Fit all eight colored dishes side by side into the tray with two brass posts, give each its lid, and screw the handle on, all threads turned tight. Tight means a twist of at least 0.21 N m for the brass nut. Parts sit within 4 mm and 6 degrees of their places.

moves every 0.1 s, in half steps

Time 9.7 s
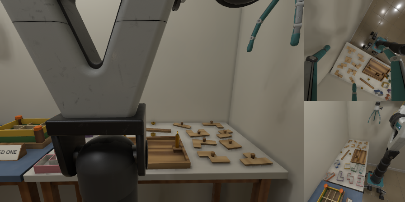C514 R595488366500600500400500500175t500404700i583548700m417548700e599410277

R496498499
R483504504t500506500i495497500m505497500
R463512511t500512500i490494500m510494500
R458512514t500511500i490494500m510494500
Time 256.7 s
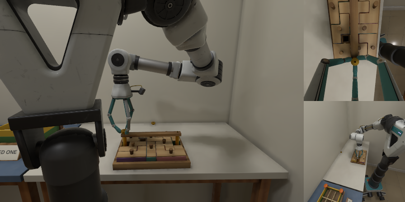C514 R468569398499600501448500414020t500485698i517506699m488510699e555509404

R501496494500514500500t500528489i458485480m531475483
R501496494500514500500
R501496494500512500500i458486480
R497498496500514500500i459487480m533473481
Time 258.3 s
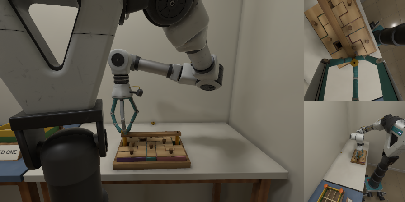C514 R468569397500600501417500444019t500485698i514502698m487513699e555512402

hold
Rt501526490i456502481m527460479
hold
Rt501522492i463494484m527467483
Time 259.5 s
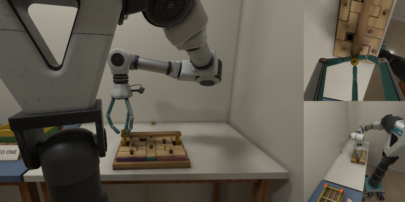C514 R468569398500600501478501402029t500481698i520507699m481513699e555508404

R497496496500428500500t500501500
R499498497500462500500t500501500
hold
R499498497i498499499
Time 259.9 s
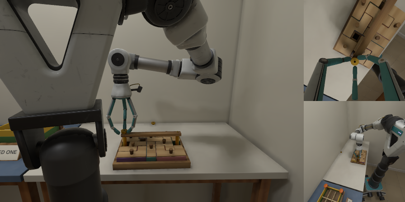C514 R468568398499600501502501400029t500481698i519507698m481514700e555506405

hold
Rt500497502i500504501m501497500
R497498496500504500500t500501502m504495500
R497498496500506500500m504496500
R499498497500506500500t500505500m505497500
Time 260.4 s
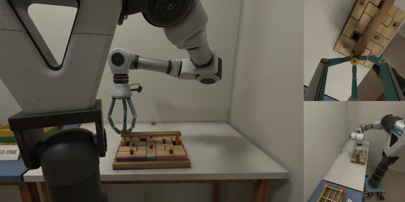C514 R468568398499600501500501400026t500481700i519510699m484509700e555506405

R498498499500506500500t500501500m505497500
Rt500501499m501499499
R499498497501504498500t500511496i488493496m513492494
R499498497t500521493i476486491m524486489
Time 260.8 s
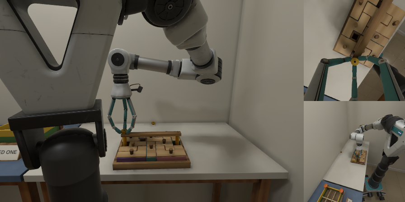C514 R468568398500600501497501400022t500483699i517509699m486508699e555507405

R499498497500504500500t500522492i474485489m527484487
R499498497500516500500i475486490
R500496496500534500500t500520493m526484488
R500496496500542500500t500523491i471485487m529481485
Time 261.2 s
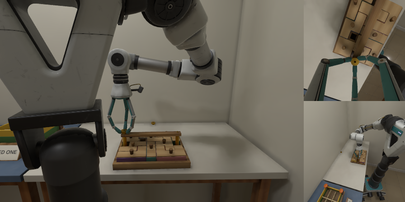C514 R468568398500600501484501401020t500484699i517507699m487510699e555507405

R498498495500540500500i471487488m529480486
R497498496500536500500t500519493i473491490m524480488
R497496496500534500500t500522492i469491488m527477486
R497496496500536500500t500525490i464490485m529474483e507498495
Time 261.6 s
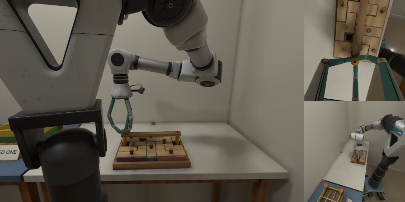C514 R468569398500600501462501407020t500485698i518504698m489512699e555509404

R497496496500536500500t500528489i460490483m532470481
R497496496500536500500i460492483m531469480
R498496495500534500500t500527489i459494483m530467480
R498496495500528500500i458496483m528465480
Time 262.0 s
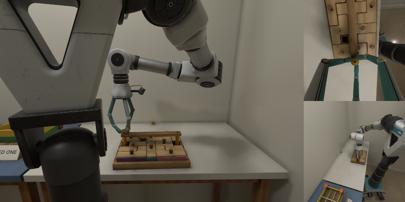C514 R468569398500600501443501418020t500485698i518501698m491514699e555510403

R496496495500522500500i458498483m527463480
R496496495500516500500i458500483m526462480
R497498496500494500500i458502484m525460480
hold
